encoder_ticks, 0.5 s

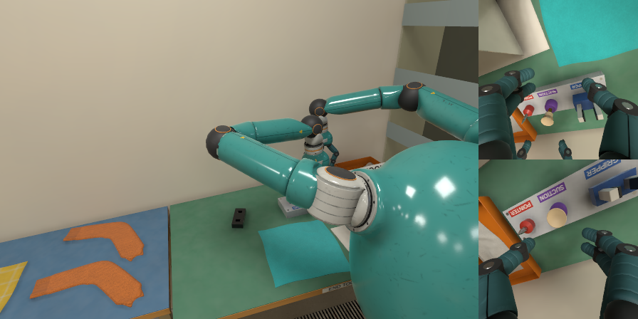R joints 113 29 -88 72 104 -85 -3, 513 12 963, -2 -6 -100, 37 93 -6, 65, tips 0 -42 145, 12 40 146, -12 41 146. L joints 101 63 -76 125 -80 78 150, 360 104 966, -4 -11 -99, 40 91 -12, 66, tips 0 42 146, 12 -41 147, -12 -41 147. Torso joints 461. Base. Camera -398 513 1535, 87 -16 -46, -23 -97 -10
3333,2374,1047,2868,3234,1082,2011,65,0,-42,145,12,40,146,-12,41,146,3195,2763,1178,3473,1141,2935,3756,66,0,42,146,12,-41,147,-12,-41,147,461,0,0,2048

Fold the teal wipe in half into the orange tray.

3351,2279,1070,2843,3235,1115,2155,65,0,-42,145,12,41,146,-12,41,146,3189,2888,1173,3612,1118,2975,3719,66,0,43,146,12,-41,147,-12,-41,147,461,0,0,2048
